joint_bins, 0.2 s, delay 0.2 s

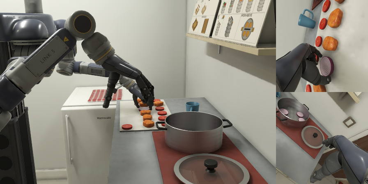R joints 94 77 -53 123 88 -92 14, 358 -332 272, 0 0 -100, 99 17 0, 96, tips 15 -12 123, 21 106 124, 4 106 125, -13 107 122, -28 104 102. L joints 98 64 -107 106 51 -39 -25, 448 382 28, 24 34 -91, -82 58 0, 43, tips 15 -7 125, 15 -86 126, 6 -43 74, -10 -40 66, -21 -39 59. Torso joints 654. Base. Camera 358 -1072 490, 4 97 -25, 100 -5 -2

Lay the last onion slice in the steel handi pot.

128 128 128 128 128 128 128 255 128 128 128 128 128 128 128 128 128 128 128 128 128 128 128 128 128 128 128 128 128 128 101 129 127 128 128 130 128 128 128 128 128 128 127 128 128 127 128 128 128 128
